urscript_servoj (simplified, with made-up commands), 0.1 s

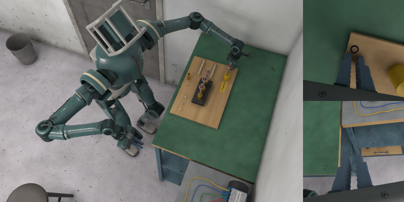R joints 81 97 -73 138 -98 55 22, 397 -304 226, 62 26 -74, 39 -92 0, 11. L joints 66 64 -75 66 83 -80 -164, 484 513 24, -1 0 -100, 26 -97 0, 10. Torso joints 419. Base. Camera 819 -636 1601, -34 36 -87, 80 60 -6
right: servoj([1.4197, 1.6974, -1.2756, 2.4027, -1.7022, 0.9590, 0.3839])
right: rq_move(230)
left: servoj([1.1498, 1.1178, -1.3023, 1.1477, 1.4561, -1.4040, -2.8639])
left: rq_move(232)
set_torso([0.419])
set_base([0.000, 0.000, 0.0000])

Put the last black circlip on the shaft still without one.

right: servoj([1.4203, 1.6937, -1.2747, 2.4014, -1.7028, 0.9618, 0.3859])
left: servoj([1.1543, 1.0791, -1.2951, 1.0889, 1.4446, -1.3999, -2.7933])
set_base([0.000, 0.000, -0.0003])
